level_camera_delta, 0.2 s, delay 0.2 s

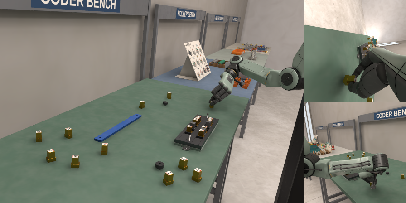R 351 421 1391, -62 79 -2, -5 -6 -100, 3, tips 20 40 148, 22 72 150, 8 52 82, -13 48 73. Base. Camera 1323, 3 31 95, 100 -9 0

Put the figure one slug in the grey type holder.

R492456474500514500497t501509498i501492498m500501494r500502495 B500500500
